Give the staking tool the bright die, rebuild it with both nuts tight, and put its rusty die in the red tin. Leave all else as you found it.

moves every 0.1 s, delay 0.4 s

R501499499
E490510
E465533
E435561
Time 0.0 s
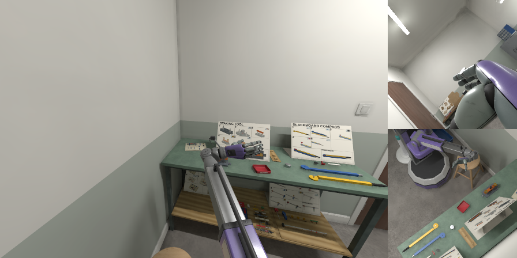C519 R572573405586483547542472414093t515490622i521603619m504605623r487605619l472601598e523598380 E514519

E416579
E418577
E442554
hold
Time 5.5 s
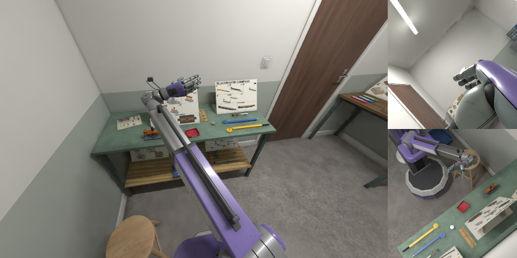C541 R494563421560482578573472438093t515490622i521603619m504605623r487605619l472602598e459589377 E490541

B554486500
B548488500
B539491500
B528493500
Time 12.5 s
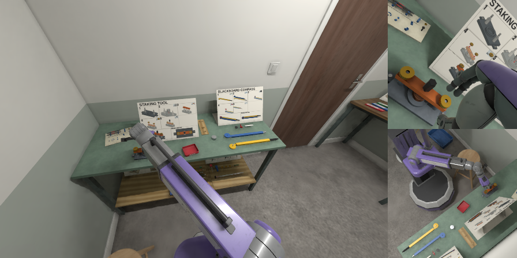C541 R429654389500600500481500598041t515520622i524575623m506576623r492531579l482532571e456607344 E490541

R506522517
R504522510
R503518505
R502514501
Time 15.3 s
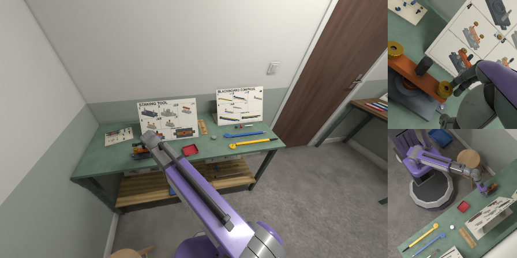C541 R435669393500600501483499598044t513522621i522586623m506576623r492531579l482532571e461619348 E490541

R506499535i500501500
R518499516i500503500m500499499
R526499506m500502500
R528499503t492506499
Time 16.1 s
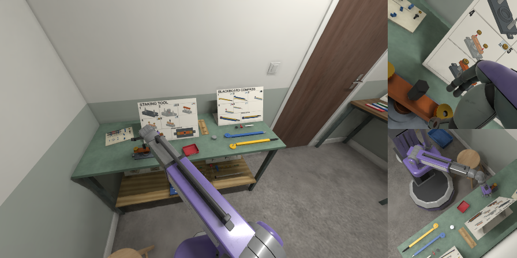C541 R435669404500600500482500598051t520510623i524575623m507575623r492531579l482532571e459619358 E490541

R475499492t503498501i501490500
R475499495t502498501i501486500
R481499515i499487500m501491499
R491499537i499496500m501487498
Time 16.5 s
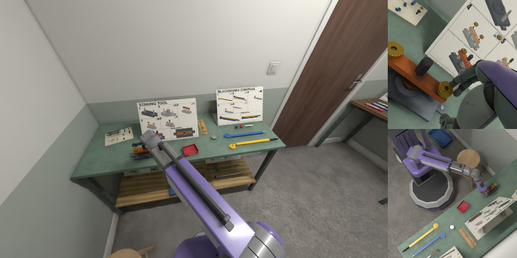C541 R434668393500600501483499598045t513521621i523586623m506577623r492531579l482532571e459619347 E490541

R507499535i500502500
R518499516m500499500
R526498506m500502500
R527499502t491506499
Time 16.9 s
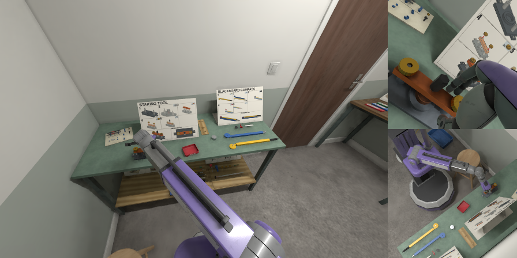C541 R427668399501600500482500598039t515519622i523572623m506575623r492531579l482532571e453619354 E490541

R522499483t489511498m500501500
R511500463t491514497
R495499465t499504499
R483499482t501499500
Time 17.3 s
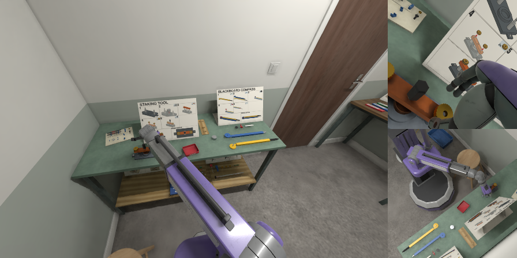C541 R433668404500600500482500598051t524509623i524575623m507575622r492531579l482532571e457619358 E490541

R475499492t503498501i500490500
R475499495t502498501i500486500
R481499515i499488500m501492499
R491499537i500497500m501487499
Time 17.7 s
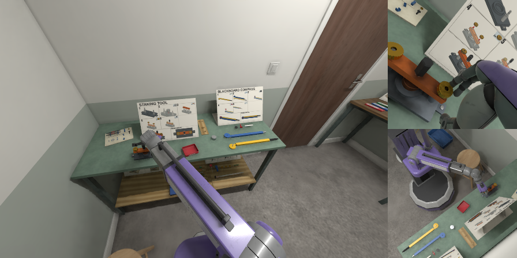C541 R435668393500600501483499598044t513522621i523586623m507575622r492531579l482532571e461619348 E490541

R507499535i500502500
R518499516m500499500
R526498506m500502500
R527499502t491506499
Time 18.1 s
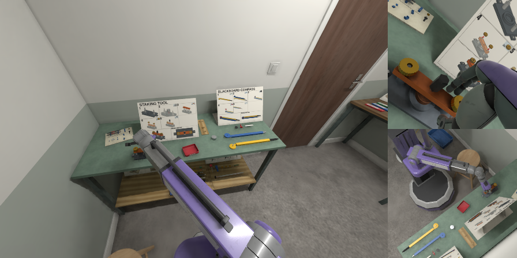C541 R427668397501600500482500598041t515519622i523572623m506577623r492531579l482532571e453619349 E490541

R522499483t489511499
R512499463t490514497
R495499465t498504499
R484499482t501499500
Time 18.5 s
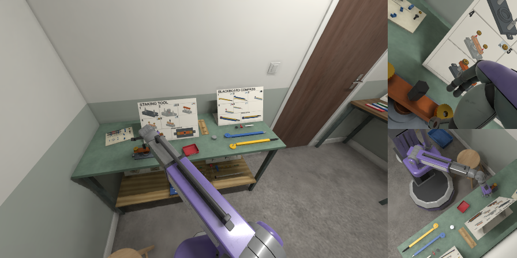C541 R434668404500600500482500598051t521510623i524575623m506575623r492531579l482532571e459619358 E490541

R475499492i501490500
R475499495t502498501i501486501
R480499515i500487500m501492499
R491499537i500496500m501487498
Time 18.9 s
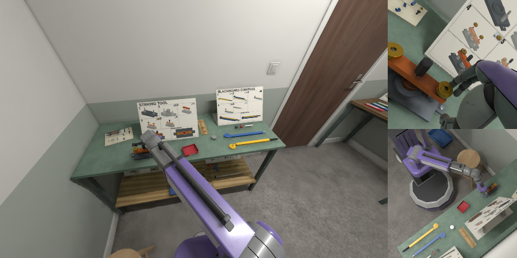C541 R434668393500600501483499598045t513521621i523586622m506577623r492531579l482532571e459619347 E490541

R507499535i500502500m500493499
R519499517m500499500
R526498506m500502500
R527499502t491506499
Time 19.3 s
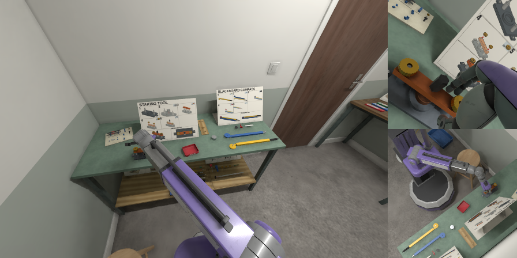C541 R427668397501600500482500598040t515519622i524572623m506577623r492531579l482532571e453619349 E490541

R522499483t489511498m500501500
R512500463t491514498
R495499464t498504499
R483499482t501500501
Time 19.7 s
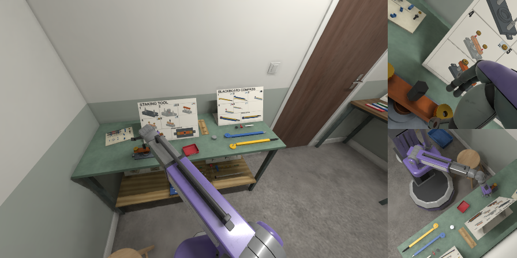C541 R433668404500600500482500598051t524509623i524575623m506575622r492531579l482532571e457618358 E490541

R475499492t503498501i500490500
R477499494i500486500
R491499505t501499500i499487499m502492499
R508499518i500496500m502486499
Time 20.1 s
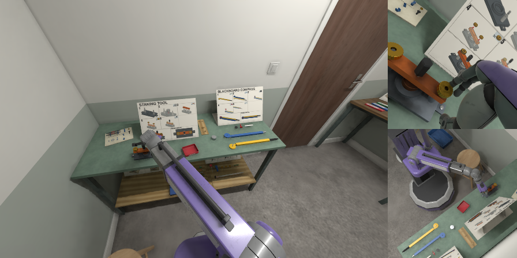C541 R434668393500600501483499599045t513521622i524587623m506577623r492531579l482532571e459619347 E490541

R513499519i500501500m500487499
Ri500503500m500493499
Ri500503500m500501500
Rm500504500
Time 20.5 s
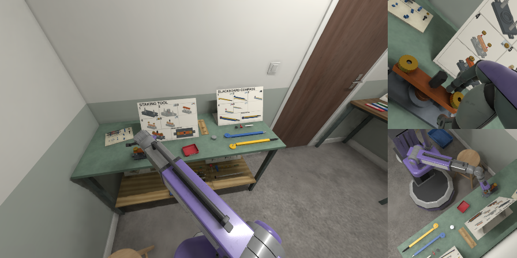C541 R431668396501600500482500598040t515520622i524572623m507578623r492531579l482532571e456619350 E490541

hold
R507499494
R517500485
R515500482
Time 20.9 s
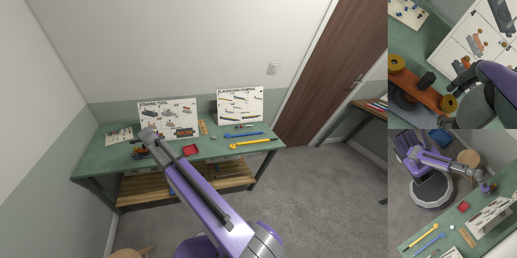C541 R432668398500600500482500598040t515520622i524575623m507574623r492531579l482532571e457619352 E490541

R498500488
R482499493i499489500
R476499492i499485500
R477500503i499484500
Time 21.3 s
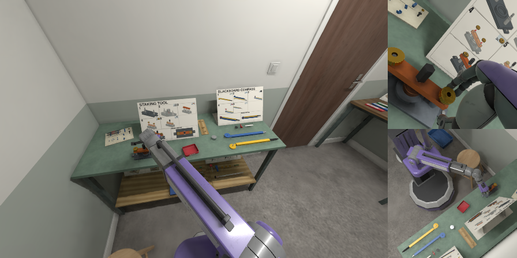C541 R436668394500600500482500598046t515520622i525585623m507575623r492531579l482532571e461619348 E490541

R484499528i499489499m501488499
R498499539i500501500m500488498
R513499526m500497500
R523499509i500505501m500501500
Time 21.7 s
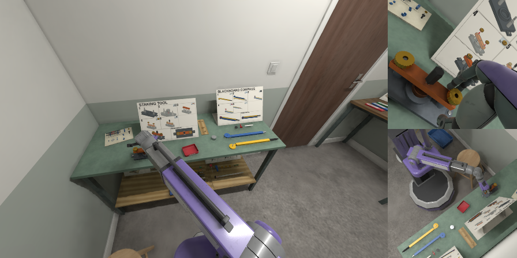C541 R429668392500600500483500598047t515519622i524576623m506587624r492531579l482532571e456619347 E490541

R527499506t495505499
R525499494t489508499i500501500
R518499471t488514498
R503499461
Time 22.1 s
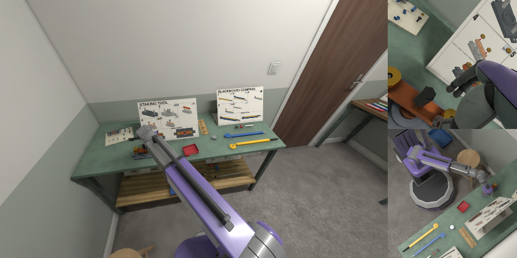C541 R431668403500600500482500598046t524513623i523574623m506574623r492531579l482532571e456619358 E490541

R488499473t500501500
R478499489t502498500
R474499492i501488500
R477499503i501487500
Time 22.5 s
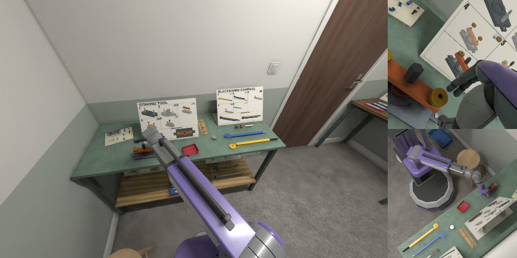C541 R437668397500600500482500598040t513521622i523575623m506575623r492531579l482532571e461619353 E490541

R485499528i500490500m501488499
R499499538i500499500m501489498
R513499526i500503500m500497499
R522499509m500501500
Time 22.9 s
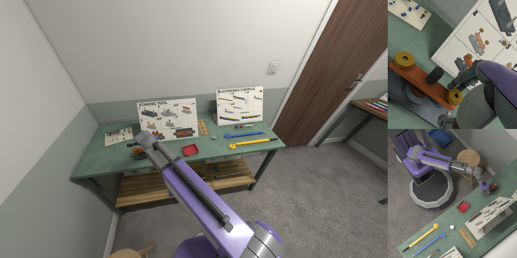C541 R429668392500600500483500598047t514520622i524577623m505586624r492531579l482532571e456619347 E490541

R527499506i500502500
R525499494t490508500
R519499472t488512498
R503499462t494510498
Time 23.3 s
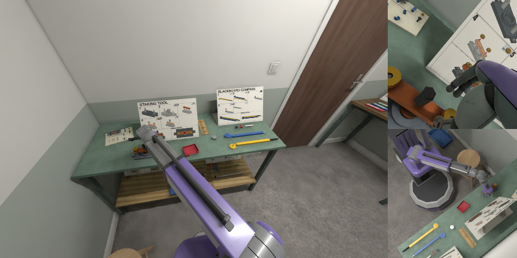C541 R431668403500600500482500598046t524513622i524575623m506574622r492531579l482532571e456618358 E490541

R488499474t500501500
R478499489
R474499491i501488500
R477499503t501499500i500487500
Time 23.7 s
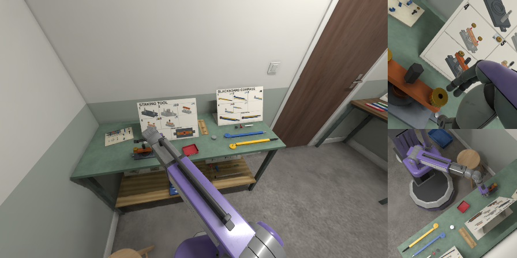C541 R437668395500600500482500598041t513521621i524580623m506575623r492531579l482532571e462619349 E490541

R485499528i499491500m502488499
R499499539i500499500m501489498
R513499526i500503500m500497500
R523499509m500501500
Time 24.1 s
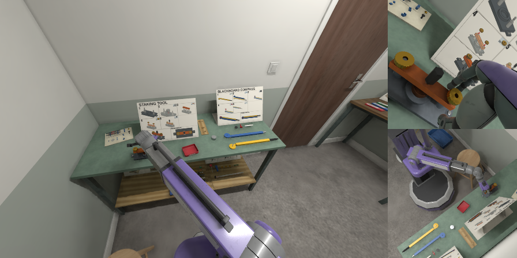C541 R429668392500600500483500598047t514520622i524577623m505586624r492531579l482532571e456619347 E490541

R528499506
R519499499t490508499
R501498486t488513498
R489497479500509500500t494513498
